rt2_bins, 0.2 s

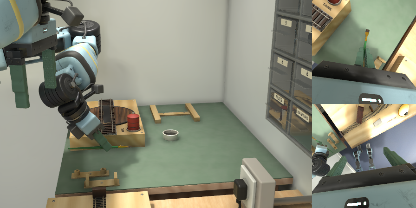R 422 -95 1119, 0 0 -100, 0 -100 0, 110. L 453 223 874, 43 36 -83, 63 -77 -1, 6. Base. Camera 721 -743 1316, -13 94 -31, 99 13 0

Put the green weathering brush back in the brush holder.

0 128 128 128 128 128 128 0 132 110 121 135 116 104 255 128 128 128
